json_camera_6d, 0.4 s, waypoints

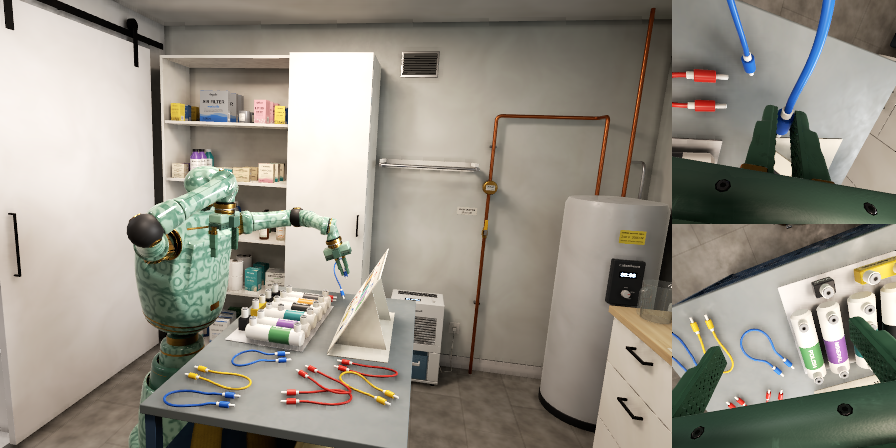R -360 82 1386, -4 98 17, 30 -15 94, 110. L 39 204 1834, 33 93 17, 94 -30 -18, 13. Base. Camera 642, 4 -98 -17
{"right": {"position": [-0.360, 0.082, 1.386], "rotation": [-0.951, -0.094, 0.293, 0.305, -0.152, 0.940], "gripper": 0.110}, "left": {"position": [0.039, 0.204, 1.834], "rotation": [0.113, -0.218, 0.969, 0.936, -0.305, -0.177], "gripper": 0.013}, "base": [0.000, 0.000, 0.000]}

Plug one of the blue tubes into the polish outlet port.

{"right": {"position": [-0.360, 0.082, 1.386], "rotation": [-0.951, -0.093, 0.293, 0.305, -0.152, 0.940], "gripper": 0.110}, "left": {"position": [0.012, 0.176, 1.793], "rotation": [0.527, -0.329, 0.784, 0.789, -0.152, -0.595], "gripper": 0.000}, "base": [0.000, 0.000, 0.000]}
